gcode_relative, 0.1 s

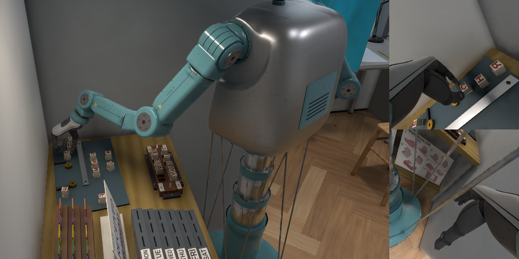R 161 -151 -5, -11 -10 -99, 76 63 -15, 96, tips 15 -12 123, 21 106 124, 4 106 125. L 498 490 59, 0 0 -100, -48 -88 0, 14, tips 15 -26 124, 15 -68 126, 7 -44 74. Base. Camera -578 987 869, 57 -63 -53, -71 -70 7

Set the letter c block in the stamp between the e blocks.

T2 G91 G1 X1.0 Y-0.7 Z-5.8 A0.0 B0.0 C0.0 S14.6
